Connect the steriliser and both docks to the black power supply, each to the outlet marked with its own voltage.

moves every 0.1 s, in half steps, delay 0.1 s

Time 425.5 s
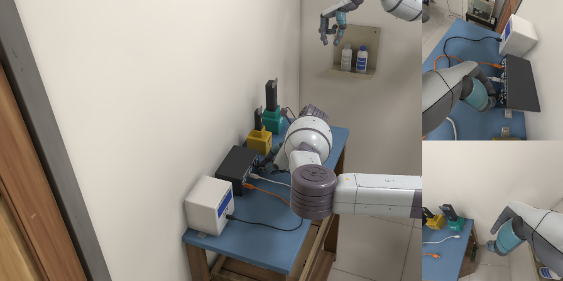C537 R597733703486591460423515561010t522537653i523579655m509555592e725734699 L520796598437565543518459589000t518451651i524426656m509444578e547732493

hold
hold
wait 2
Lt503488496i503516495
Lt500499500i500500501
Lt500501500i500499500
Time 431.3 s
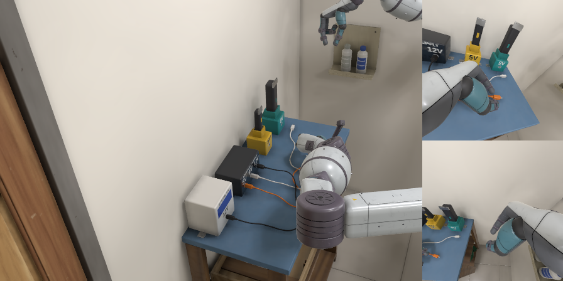C537 R597733703486591460423515561010t522537653i523579655m509555592e725734699 L572795623537562569591494458010t521463653i523420655m509446593e547730467

L495512528
L495516532
L498526528
L500532522499500503500
L501528512e498520516
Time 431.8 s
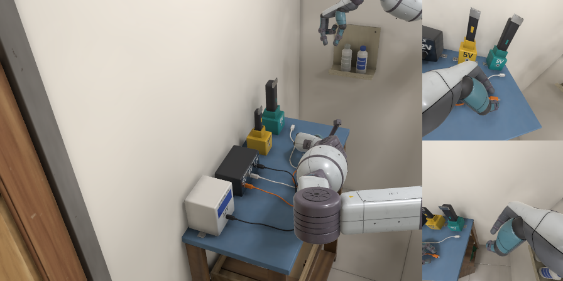C537 R597733703487591460423515561010t522537653i523579655m509555592e725734699 L571800630537563569590494457010t521463653i523420655m509446593e546735474

L502520506500500500500e500512510
L501512502e500518500
L503510501e501528497
L503510501e501520497
Le500510500
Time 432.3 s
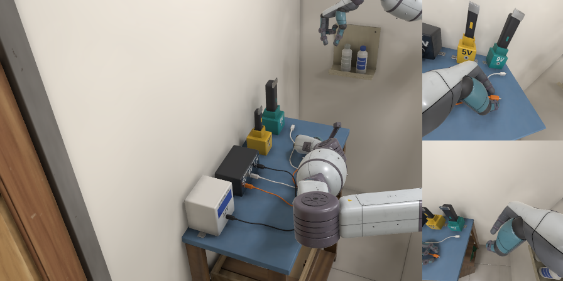C537 R597733702486591460423515561010t522537653i523579655m509555592e725734699 L571802630537562569590495457009t522463653i524421655m509446593e546739474

Li499499500
hold
Lt499498500i499501500
Lt500495500i500504501
L503508501t500494500
Lt499494500i500505500
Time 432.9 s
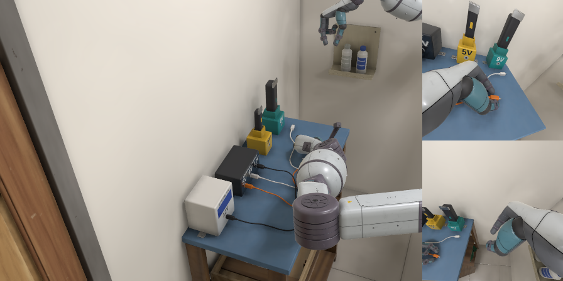C537 R597733702486591460423515561010t522537653i523579655m509555592e725734699 L570802630536562569590495457006t522460654i524422655m509446593e546739474

L504508502t499495499i500508499
Lt499495499i500508499
L503506501t499499499i500503499
L503502501t500492498i501508497m500500499
L503496501t501486496i502514495m500501496
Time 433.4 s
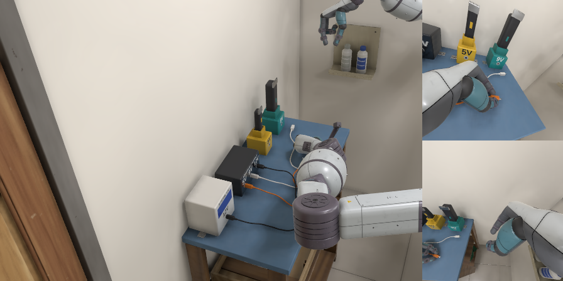C537 R597733703486591460423515561010t522537653i523579655m509555592e725734699 L571802631537562569590495457000t522457653i524426656m509446593e546739475

L502486499t502482494i503518494
L500476500t501488496i502512496m500500496
L500474500t501493498i501507498m500500496
L500480500m500500496e500474500
L500488500m500500496
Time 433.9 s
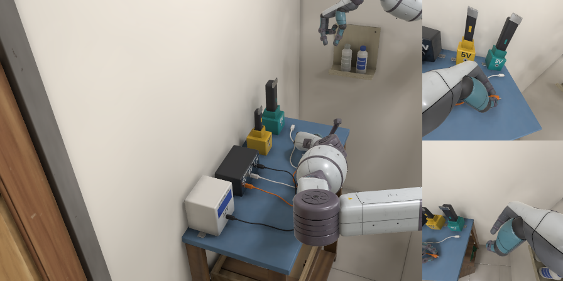C537 R597733703486591460423515561010t522537653i523579655m509555592e725734699 L571798631537562569590494457000t522456653i524427655m509446586e546734475

Lt501492498m500500496
hold
Lm500500497
L500498500t501491497i501509497m500499497
L502490499500494500500
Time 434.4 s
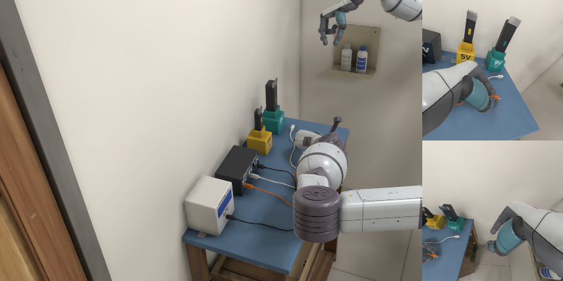C537 R597733703486591460423515561010t522537653i523579655m509555592e725734699 L571797631537562569590494457000t522456653i524427655m509446580e546733475

L502478499501488497500t501490497m500499498
L501464497501480494500m500499499
L499456496503472493500
L497466495503466493500t501489497i501510497e500500517
L494478495502464492500t501487496i502512496
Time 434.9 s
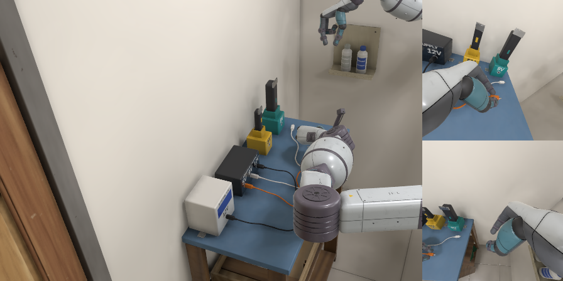C537 R597733703486591460423515561010t522537653i523579655m509555592e725734699 L570789630527560575596491473000t522456653i524427655m509444579e546733475

L491488494502464492500t502485495i503515495
L487494492502462492500t502483494i503517494
L487498492502462492500t502481494i503519493
L488500493502462492500t503480493i503521492e500512539
L487502492502462492500e501512540
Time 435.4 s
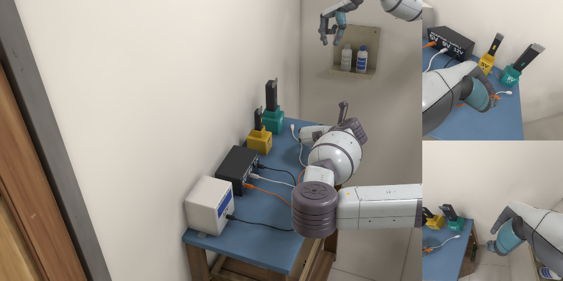C537 R597733703487591460423515561010t522537653i523579655m509555592e725734699 L566786628504557582598482508000t522455653i524428655m509444579e546737483

L486502493502462492500e502512542
L486504493502462492500e504512548
L487504495502462492500e504514548
L487506495500462493500
L487504495500462493500
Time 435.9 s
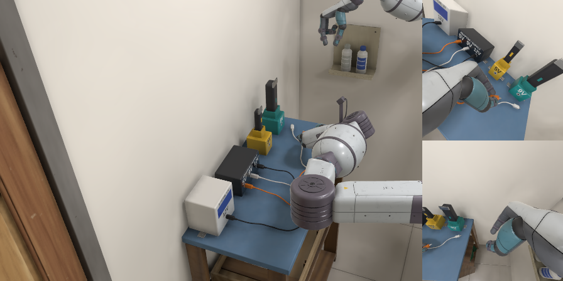C537 R597733703487591460423515561010t522537653i523579655m509555592e725734699 L562787626483556581590475536000t522455653i524428655m509444579e546740491

L486506493502462492500
L484506494502462492500e507498546
L484508494502460492500e508474550
L485506496502460492500e509462552
L485506496500462490500e512462553
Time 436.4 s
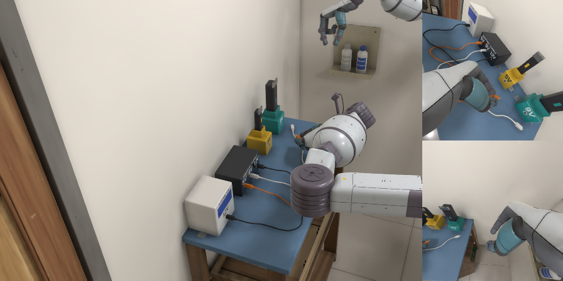C537 R597733703487591460423515561010t522537653i523579655m509555592e725734699 L557788623459557571568467566000t522455653i524428655m509444579e548739506

L482506495499462491500e512464550
L482506495502462492500e512466543
L483508497502462492500e513466540
L481508496500462490500e513468537
L479510497500464490500e514472539
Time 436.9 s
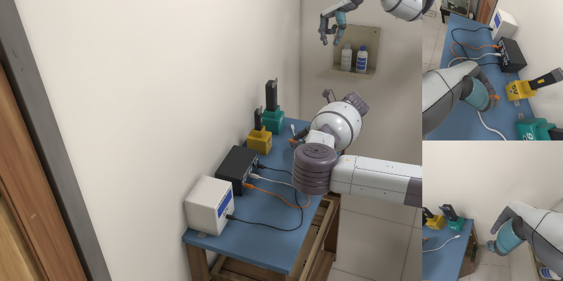C537 R597733703487591460423515561010t522537653i523579655m509555592e725734699 L551790621442560555539461584000t522455653i524428655m509444579e552730517

L477514501500468493500e513472533
L475520502501476494500e513472530
L474520508501486497500t502486495i502515495e512472525
L473518511t503484495i503516494e507484514
L480512509t503482494i503518493e503498508
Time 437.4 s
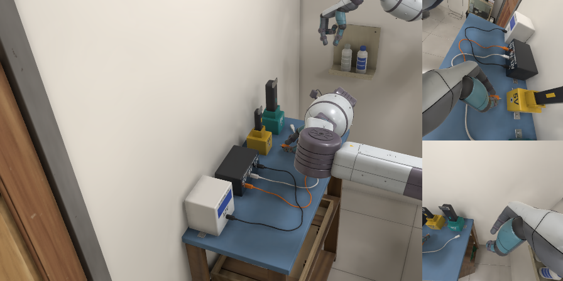C537 R597733703486591460423515561010t522537653i523579655m509555592e725734699 L545795622435562544522459589000t522455653i524428655m509444579e554724524

L485504506t503484495i503517494
L492500503t502490497i502510497m500499499
L497498502t501491497i501509497
hold
hold
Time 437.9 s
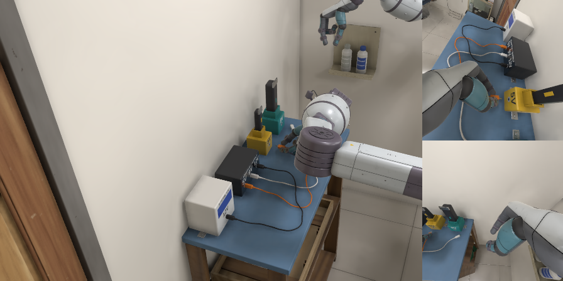C537 R597733703486591460423515561010t522537653i523579655m509555592e725735699 L542796623435562544522460589000t522456653i524427655m509443578e554724524

Lm500501501
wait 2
L494500502
L488500503500502500500
L485500506500504500500
L483500507501504502500
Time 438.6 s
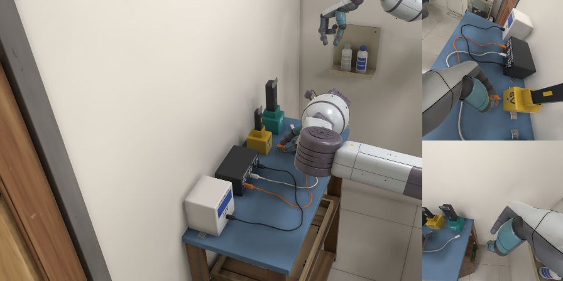C537 R597733703486591460423515561010t522537653i523579655m509555592e725735699 L541796624435562544522460589000t522456653i524427655m509444579e554724524

L483498507
L485500506500502500500
L489500505
L492500503
L494500502
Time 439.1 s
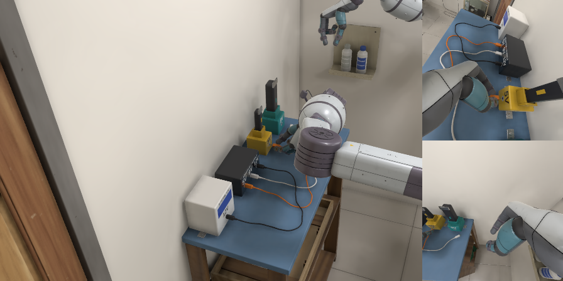C537 R597733703486591460423515561010t522537653i523579655m509555592e725735699 L537796625436562546524459588000t522456653i524427655m509444579e554724523

L494500502
L493500505
L493500505
L493500505
L492500503t503489497i502512497
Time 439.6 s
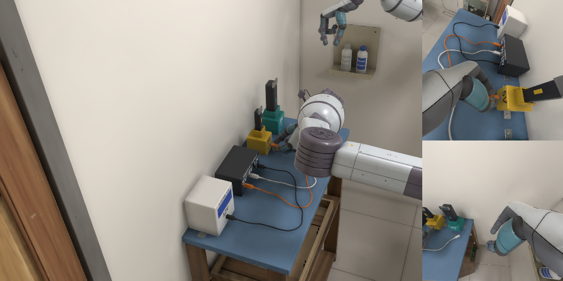C537 R597733703486591460423515561010t522537653i523579655m509555592e725735699 L536796626436562546524460588000t522455653i524427655m509444579e554724523

L492502506t503487496i502514496
L492502506t503485496i503516495
L490504507t503483494i503518493
L487502506t503482494i503520492
L488504508t504481493i504521492
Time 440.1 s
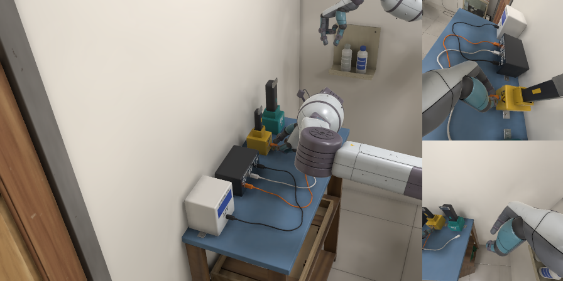C537 R597732702486591460423515561010t522537653i523579655m509555592e725735699 L535795627436562546524460588000t522454653i524427655m509444579e554724524

L488504508
hold
hold
hold
L495504503
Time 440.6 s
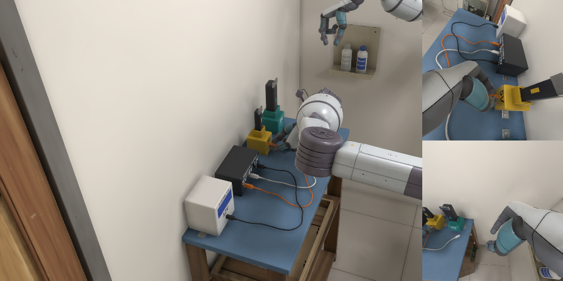C537 R597732702486591460423515561010t522537653i523579655m509555592e725735699 L534796627436562546524460588000t522454652i526427655m509444579e555724524

L498502501
L502502499
L503502501
L503502501
Lt502484495i501520493
Lt503481494i502522492
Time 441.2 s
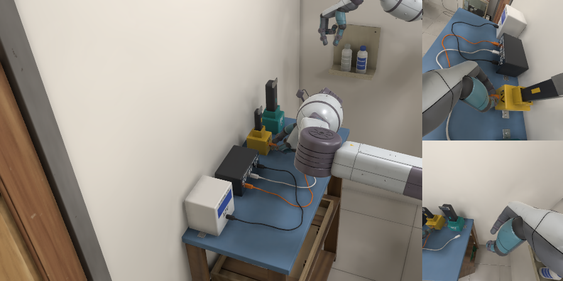C537 R597733703486591460423515561010t522537653i523579655m509555592e725735699 L535796627436562546524460588000t523454653i526427655m509444579e554724524

Li503521492
Lt502485495i502516494
Lt501495498i500505498
L498500501t500501500i499500500
Li500499500
L501500502t500501500
L504498499t500501500i500499500
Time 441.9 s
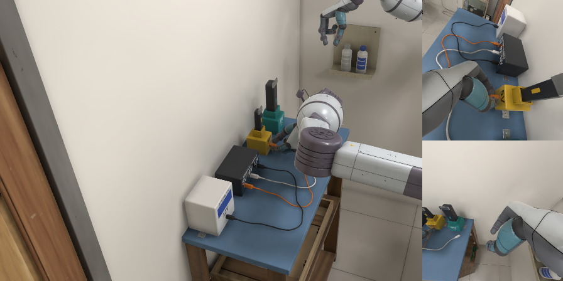C537 R597733703486591460423515561010t522537653i523579655m509555592e725735699 L534796627436562546525460588001t522456653i524425655m509444579e554724524

L509490496t500503500i499498500
L522476490t500506500i499495499m500501503
L538462484m500500505
L554450480499504503500m500503507
L563446482498510504500t499502500i500499500m500501508
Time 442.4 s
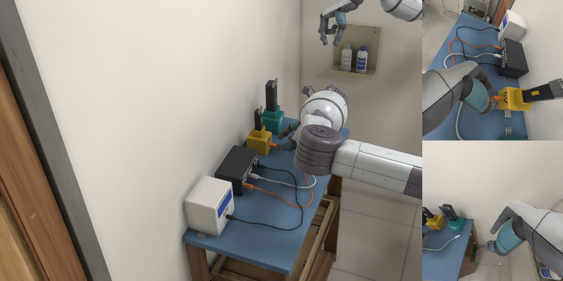C537 R597733703486591460423515561010t522537653i523579655m509555592e725735699 L542789624436561547526460588009t522462653i523419654m509446584e554720522

L553460496495520506500i500501500m500499505
L536480514491528508500m500499505e510466508
L524494528491532511500e510472510
L519498531492534510500m499500503e510478510
L514502531492534510500m499500502e507482507
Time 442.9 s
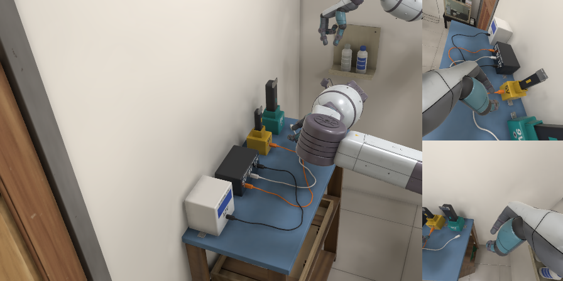C537 R597733703487591460423515561010t522537653i523579655m509555592e725734699 L552783628444560558549468581009t521463653i523420655m509446591e556712523

L513502533492534510500
L513506533492534510500m500500501
L509508535492532510500
L508508536492532510500
L508508536492534510500
